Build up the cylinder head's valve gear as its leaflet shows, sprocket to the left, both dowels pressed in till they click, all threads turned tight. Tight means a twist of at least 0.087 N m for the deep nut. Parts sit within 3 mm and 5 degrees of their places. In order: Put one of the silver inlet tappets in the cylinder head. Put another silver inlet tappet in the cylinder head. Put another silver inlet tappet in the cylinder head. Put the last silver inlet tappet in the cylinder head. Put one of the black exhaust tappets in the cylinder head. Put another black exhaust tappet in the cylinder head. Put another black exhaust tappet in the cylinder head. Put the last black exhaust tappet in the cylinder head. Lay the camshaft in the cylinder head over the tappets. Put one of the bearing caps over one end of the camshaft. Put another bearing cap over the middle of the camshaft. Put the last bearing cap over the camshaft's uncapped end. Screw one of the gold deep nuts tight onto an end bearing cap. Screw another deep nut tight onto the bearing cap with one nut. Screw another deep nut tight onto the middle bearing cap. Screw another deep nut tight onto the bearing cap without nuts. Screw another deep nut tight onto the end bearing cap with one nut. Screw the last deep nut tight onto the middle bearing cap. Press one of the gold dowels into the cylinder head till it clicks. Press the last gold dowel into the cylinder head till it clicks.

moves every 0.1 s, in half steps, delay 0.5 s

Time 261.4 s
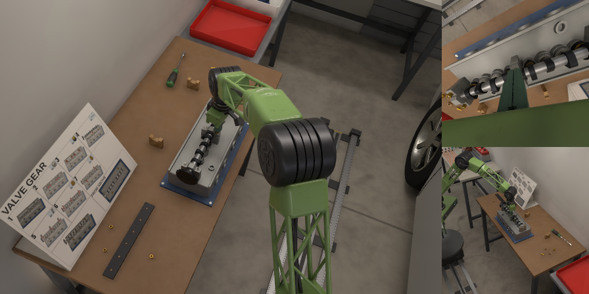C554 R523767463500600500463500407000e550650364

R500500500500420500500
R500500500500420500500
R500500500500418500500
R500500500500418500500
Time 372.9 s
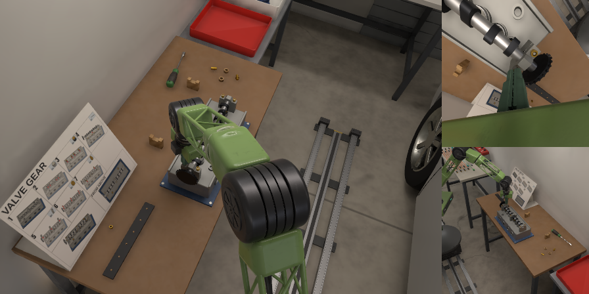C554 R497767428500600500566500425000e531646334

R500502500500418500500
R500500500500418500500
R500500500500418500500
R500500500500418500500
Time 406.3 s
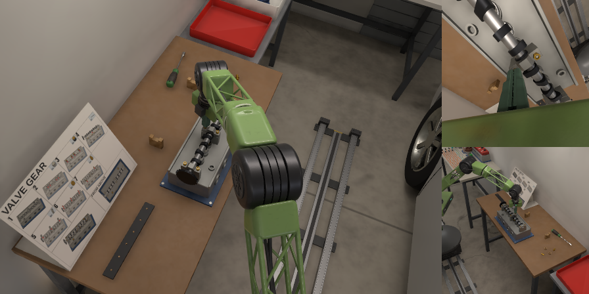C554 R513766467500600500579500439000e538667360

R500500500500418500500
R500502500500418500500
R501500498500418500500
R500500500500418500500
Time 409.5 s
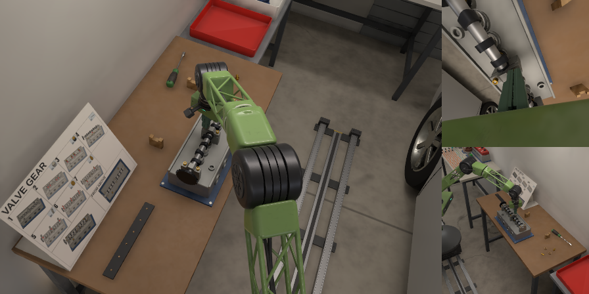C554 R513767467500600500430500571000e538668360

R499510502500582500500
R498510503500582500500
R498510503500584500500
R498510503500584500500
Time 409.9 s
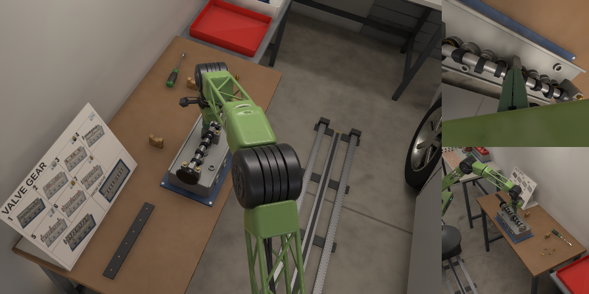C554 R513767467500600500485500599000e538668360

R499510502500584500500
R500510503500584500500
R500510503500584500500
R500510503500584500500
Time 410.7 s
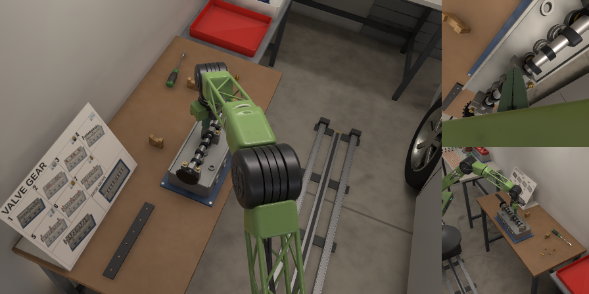C554 R513767467500600500588500547000e538668360

R500510503500584500500
R500510503501584498500
R500510503501582498500
R500510503500582500500
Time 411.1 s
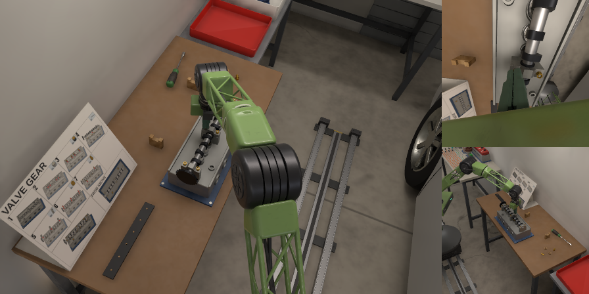C554 R513767467500600500599500487000e538668360

R500510503500584500500
R502510504500584500500
R500510503500584500500
R502510501500584500500
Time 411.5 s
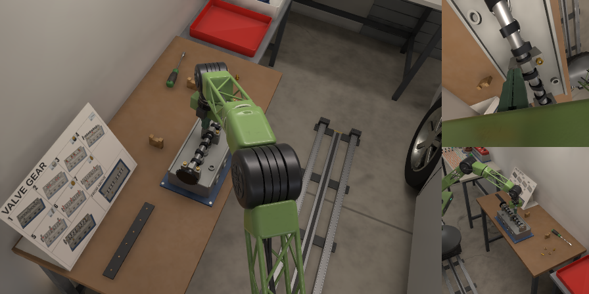C554 R513767467500600500573500431000e538668360

R502510501500584500500
R502510501500584500500
R502510501500584500500
R502510501500584500500
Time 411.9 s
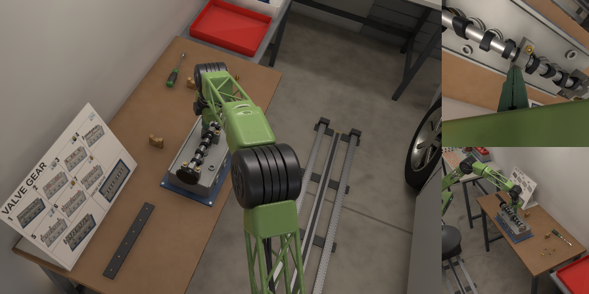C554 R513767467500600500520500402000e538668360

R502510501498584499500
R502510501498584499500
R502510501500568500500
R502510501500536500500
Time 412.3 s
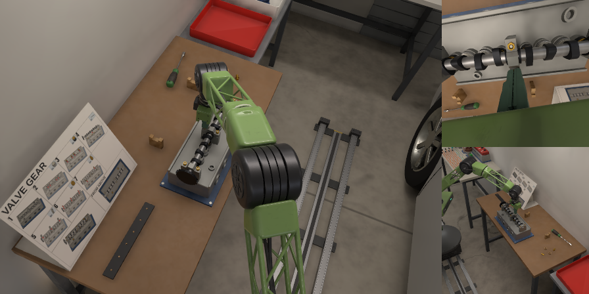C554 R513767467500600500459500409000e538668360

hold
hold
R502502501
R502496501500494500500
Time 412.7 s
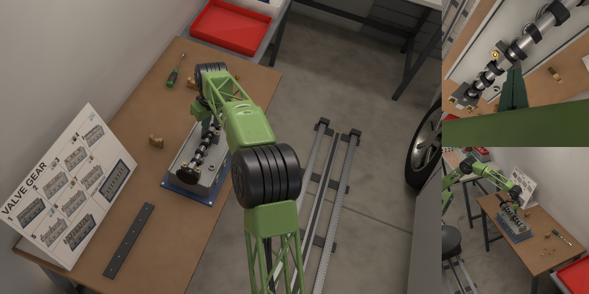C554 R513767467500600500414500449000e538668360

R500494500500466500500
R500496500500436500500
R500500500500422500500
R500500500500418500500
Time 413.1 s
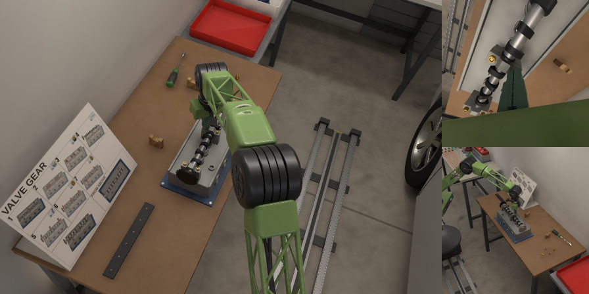C554 R513767467500600500410500457000e538668360

R500500500500418500500
R500500500500418500500
R500500500500418500500
R500500500500418500500
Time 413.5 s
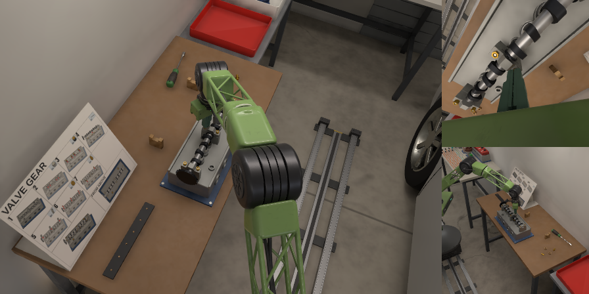C554 R513767467500600500429500430000e538668360

R500502500500418500500
R500500500500418500500
R500500500500418500500
R500500500500418500500
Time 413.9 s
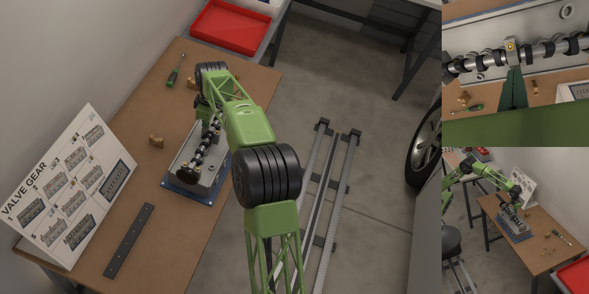C554 R513767467500600500483500402000e538668360

R500500500500418500500
R500500500500418500500
R500500500500418500500
R500500500500418500500
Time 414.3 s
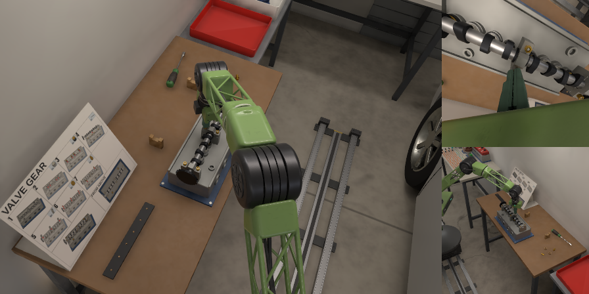C554 R513767467500600500550500413000e538668360

R500500500500418500500
R500502500500420500500
R500500500500420500500
R500500500500418500500
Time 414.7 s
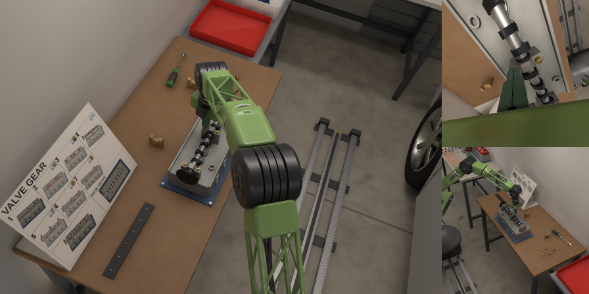C554 R513767467500600500588500452000e538668360

R500500500500418500500
R500500500500418500500
R500500500500418500500
R500500500500418500500
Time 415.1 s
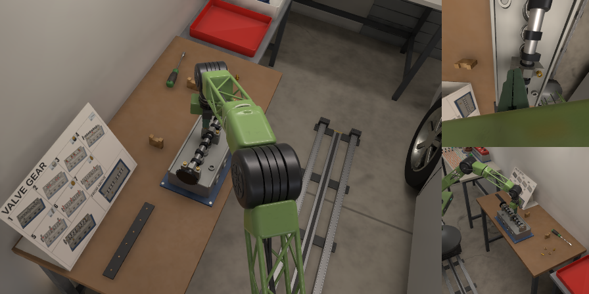C554 R513767467500600500599500511000e538667360

R500500500500418500500
R500500500500418500500
R500500500500418500500
R500500500500418500500
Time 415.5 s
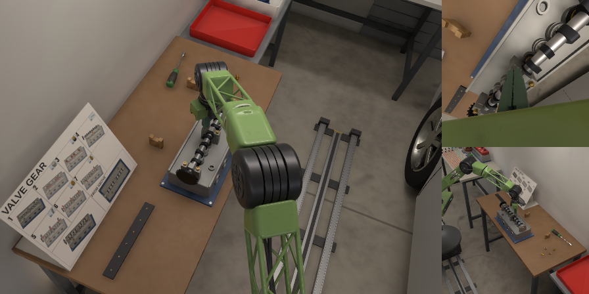C554 R513767467500600500569500573000e538667360

R500500500500418500500
R500500500500418500500
R500500500500418500500
R500500500500418500500
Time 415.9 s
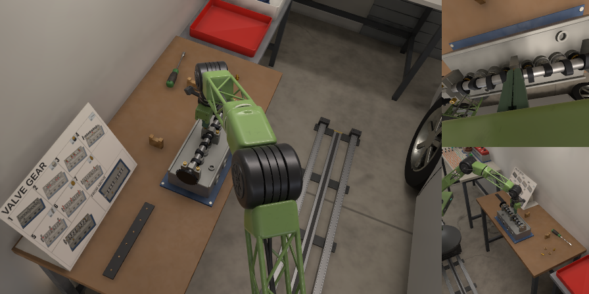C554 R513767467500600500521500598000e538667360

R500500500500420500500
R500500500500420500500
R500500500500418500500
R500502500500418500500
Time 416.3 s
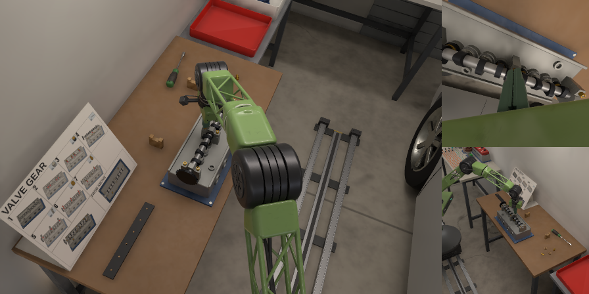C554 R513767467500600500460500592000e538667360

R500500500500418500500
R500500500500428500500
R500506500500460500500
R500512500500498500500
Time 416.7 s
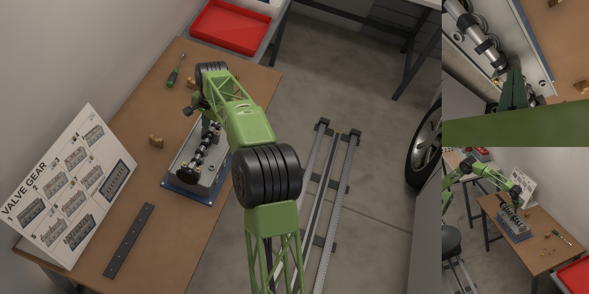C554 R513767467500600500415500552000e538668360

R500508500500540500500
R500508500500570500500
R500508500500582500500
R500508500500584500500
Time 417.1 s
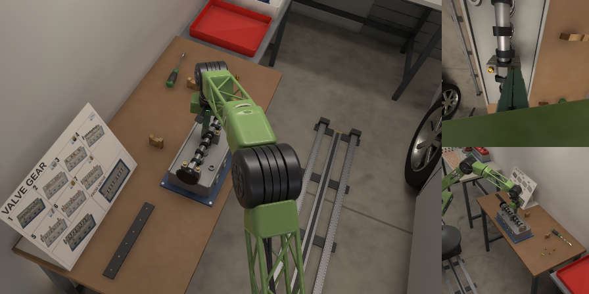C554 R513767467500600500400500500000e538668360

R500510500500584500500
R499510502500584500500
R499510502500584500500
R499510502500584500500
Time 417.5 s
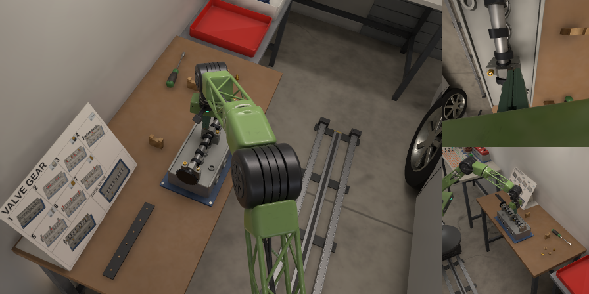C554 R513767467500600500405500532000e538668360

R499512502500584500500
R499512502500584500500
R498512503500584500500
R498512503500584500500
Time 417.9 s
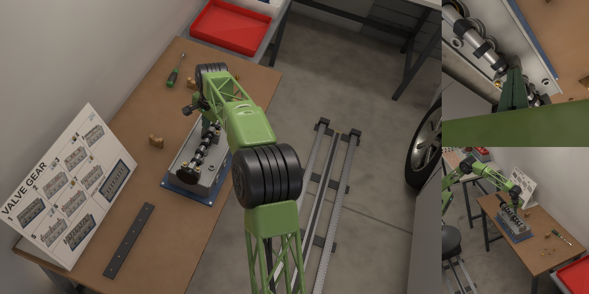C554 R513768467500600500442500581000e538668360

R498512503500584500500
R498512503500584500500
R499512504500584500500
R499512504500584500500
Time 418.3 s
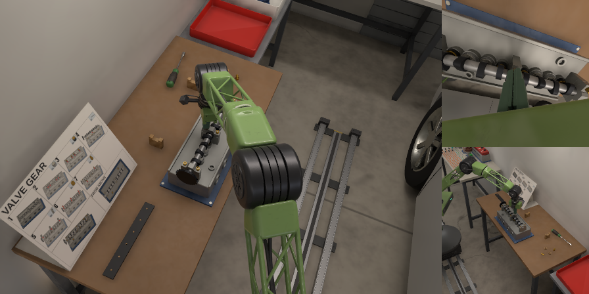C554 R513768467500600500500500600000e538668360

R499512504502584501500
R499512504500584500500
R500512503500584500500
R500512503500584500500
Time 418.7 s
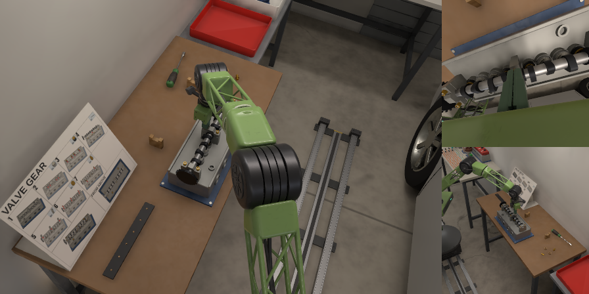C554 R513768466500600500558500582000e538668360

R500512503500584500500
R500512503500584500500
R500512503500584500500
R500512503500584500500
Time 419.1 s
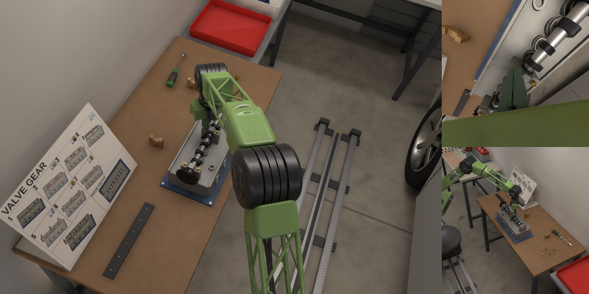C554 R513768467500600500594500533000e538668360

R500512503500584500500
R500512503500584500500
R500512503500584500500
R500512503500584500500
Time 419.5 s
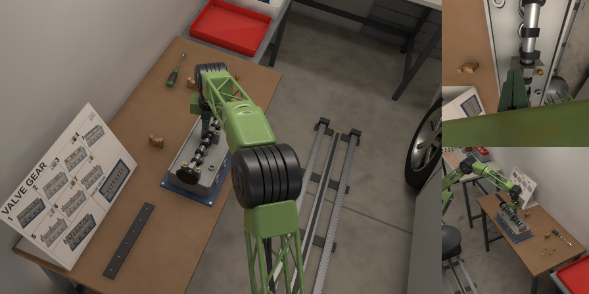C554 R513768467500600500596500472000e538668360

R502512501500584500500
R502512501500586500500
R502512501500586500500
R502512501498584499500
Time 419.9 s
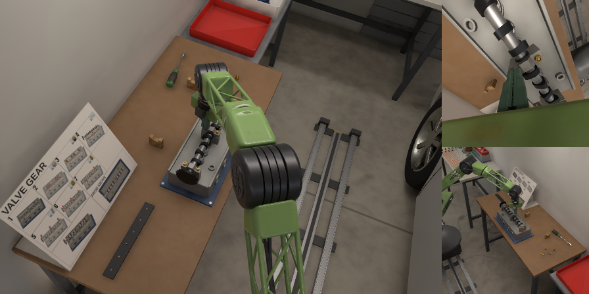C554 R513768467500600500562500421000e538668360

R502512501498584499500
R502512501500584500500
R502512501500584500500
R502512501500584500500
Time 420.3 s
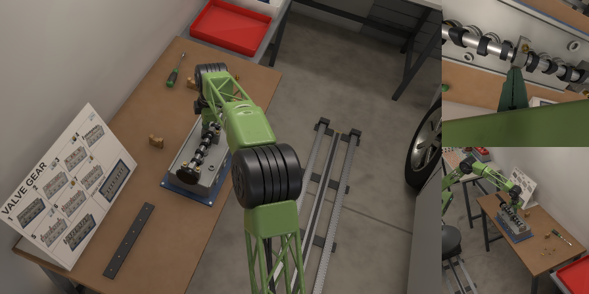C554 R513768467500600500504500400000e538668360

R502512501498584499500
R502512501498568499500
R502512501500536500500
hold
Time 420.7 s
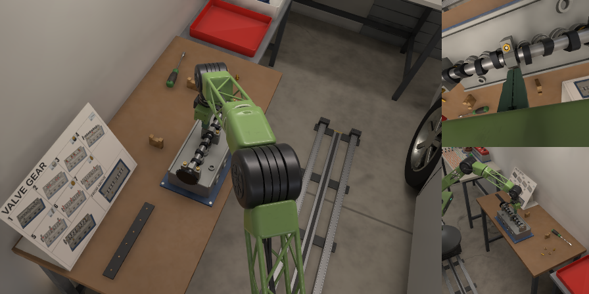C554 R513768467500600500445500416000e538668360

hold
R502504501
R502496501500496500500
R502494501500468500500
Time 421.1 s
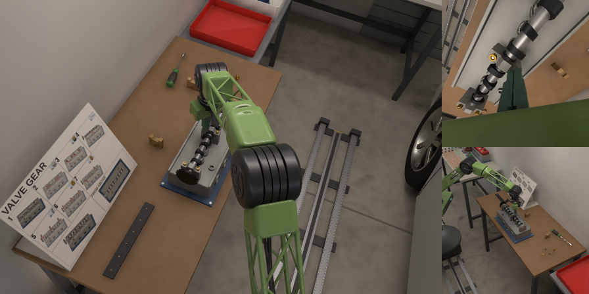C554 R513768467500600500411500455000e538668360

R500496500500436500500
R499500502500420500500
R500500500500418500500
R500500500500418500500
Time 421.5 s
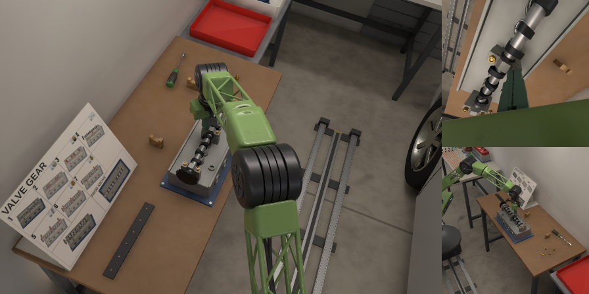C554 R513768467500600500410500456000e538668360

R500500500500418500500
R500502500500418500500
R500500500500418500500
R500500500500418500500
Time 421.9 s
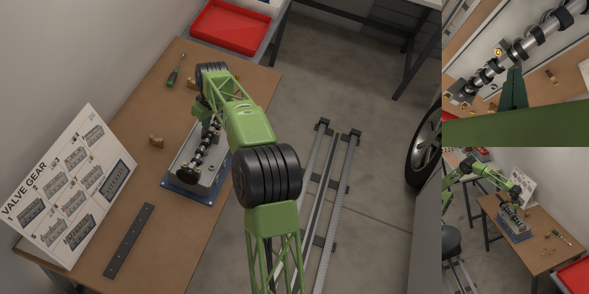C554 R513767467500600500441500420000e538668360

R498500499500418500500
R498500499500420500500
R500500500500420500500
R502500501500418500500
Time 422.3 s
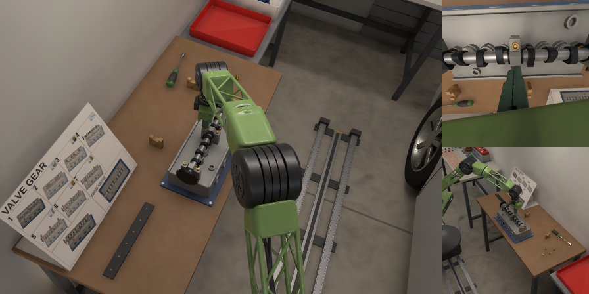C554 R513767467500600500498500400000e538668360

R500500500500418500500
R500500500500418500500
R500502500500418500500
R500502500500418500500
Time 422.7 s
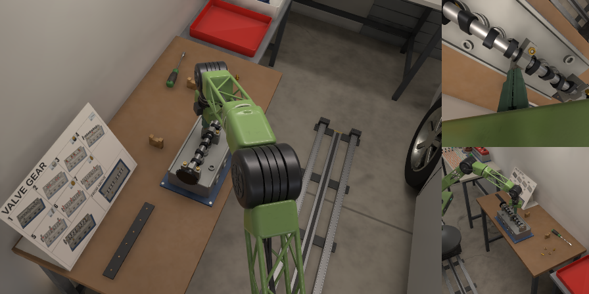C554 R513767467500600500556500417000e538668360

R500500500500418500500
R500498500500418500500
R500500500500418500500
R500502500500418500500
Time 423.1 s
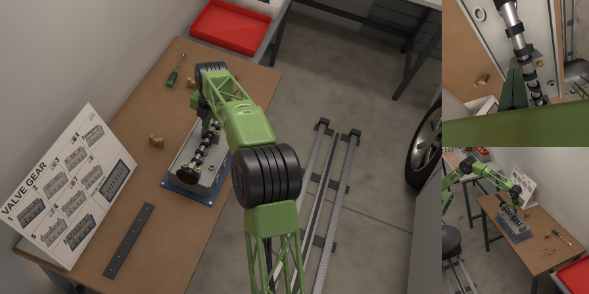C554 R513767467500600500594500466000e538668360

R500500500500418500500
R500500500500418500500
R500500500500418500500
R500500500500420500500
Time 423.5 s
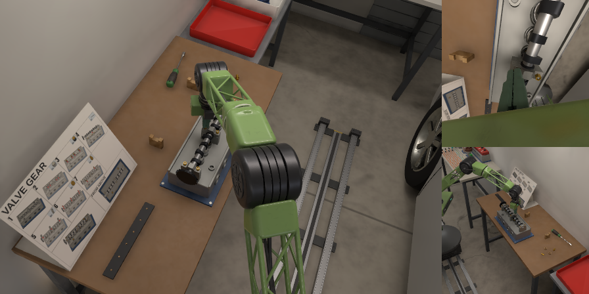C554 R513767467500600500596500527000e538668360

R500500500500420500500
R500500500500418500500
R500500500500418500500
R500500500500418500500
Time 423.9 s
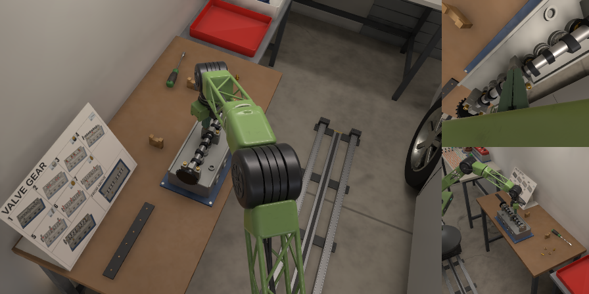C554 R513767467500600500563500578000e538668360

R500500500500418500500
R500500500500418500500
R500500500500418500500
R500500500500418500500
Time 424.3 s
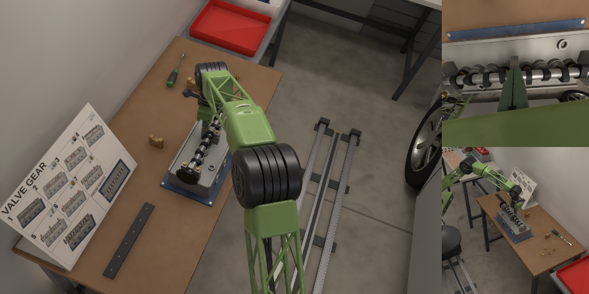C554 R513767467500600500506500600000e538668360

R500500500500418500500
R500500500500418500500
R500500500500418500500
R500500500500418500500
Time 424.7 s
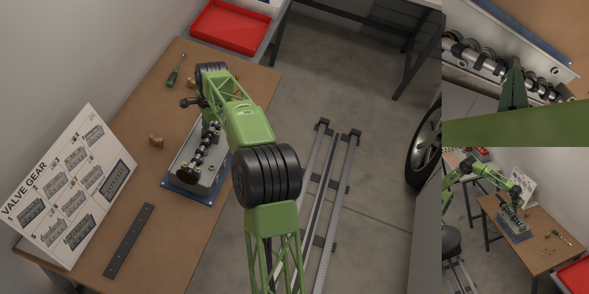C554 R513767467500600500447500585000e538668360

R500502500500428500500
R500508500500460500500
R500510500500498500500
R500508500500540500500
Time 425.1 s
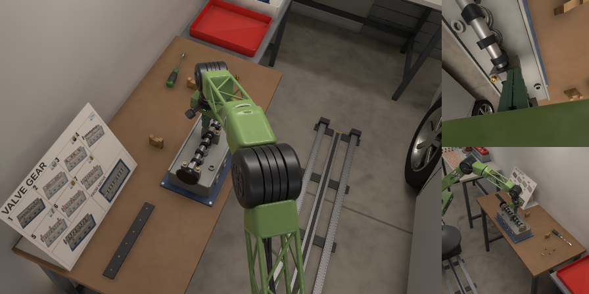C554 R513767467500600500407500538000e538668360

R500508500500570500500
R500508500500582500500
R500508500500584500500
R500510500500584500500
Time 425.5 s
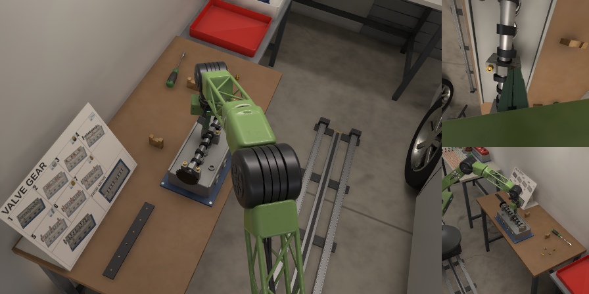C554 R513768467500600500400500498000e538668360

R499510502500584500500
R499510502500586500500
R499510502500586500500
R499512502500584500500
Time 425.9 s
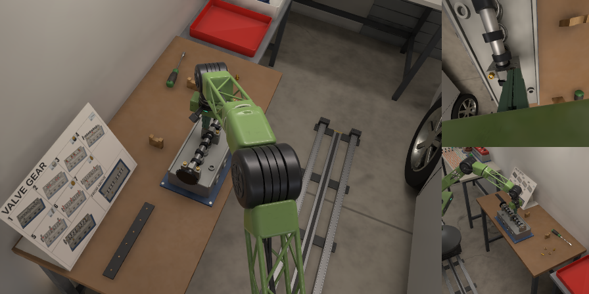C554 R513768467500600500411500546000e538668360

R499512502500584500500
R499512502500584500500
R498512503500584500500
R498512503500584500500
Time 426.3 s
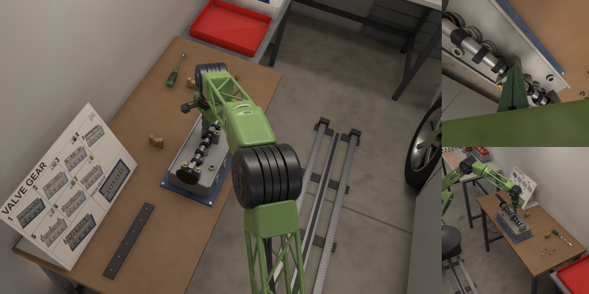C554 R513768467500600500455500589000e538668360

R498512503500584500500
R498512503500584500500
R499512504500584500500
R499512504502584501500
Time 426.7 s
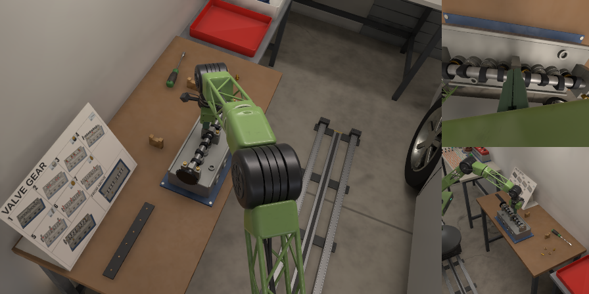C554 R513768467500600500515500599000e538668360

R499512504502584501500
R500512503500584500500
R500512503500584500500
R500512503500584500500
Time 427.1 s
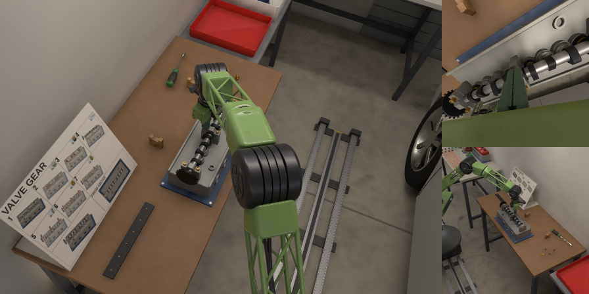C554 R513768466500600500570500572000e538668360

R500512503500584500500
R500512503500584500500
R500512503500584500500
R500512503500584500500
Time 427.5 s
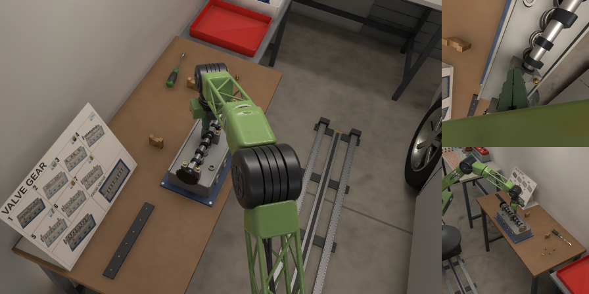C554 R513768467500600500599500510000e538668360

R500512503500584500500
R500512503500586500500
R502512504500586500500
R503512502500584500500
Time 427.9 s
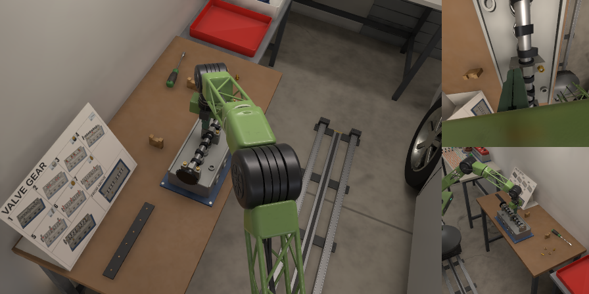C554 R513768467500600500587500451000e538668360

R502512501500584500500
R502512501500584500500
R502512501498584499500
R502512501498584499500
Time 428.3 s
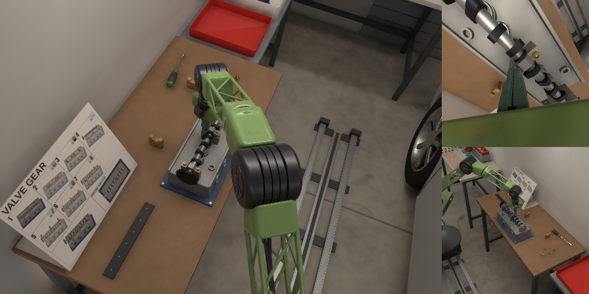C554 R513768467500600500549500413000e538668360

R502512501500584500500
R502512501500584500500
R502512501498584499500
R502512501498584499500
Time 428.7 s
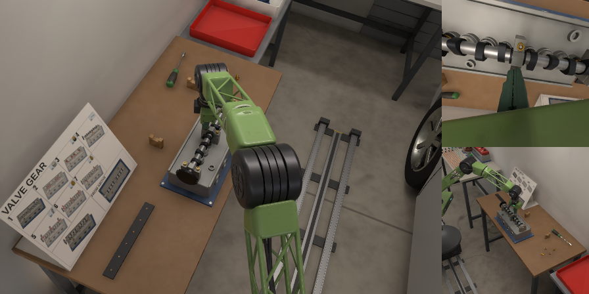C554 R513768467500600500489500401000e538668360

R502512501500570500500
R502512501500536500500
hold
hold
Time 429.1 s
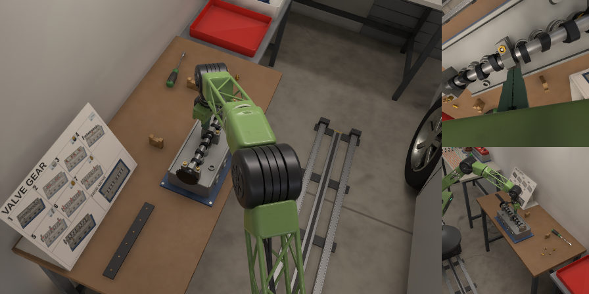C554 R513768467500600500433500425000e538668360

R502500501500502500511
R502490501500498500500
R502490501500468500500
R500496500500436500500
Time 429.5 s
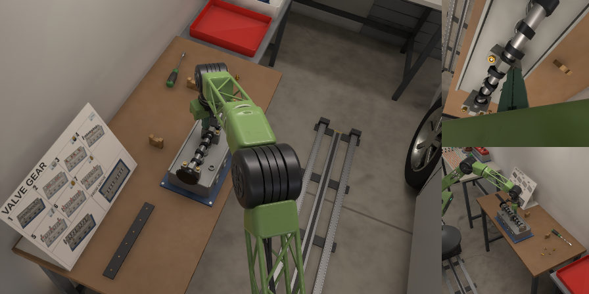C554 R513768467500600500410500456000e538668360

R498500499500422500500
R500500500500420500500
R500500500500420500500
R500500500500420500500
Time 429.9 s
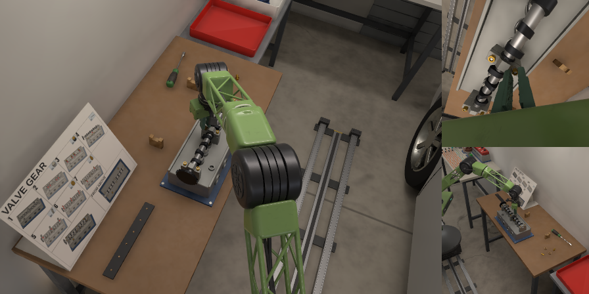C554 R513767467500600500412500452017e538668360

R500500500500420500500
R500500500500420500500
R500500500500420500500
R500500500500420500500
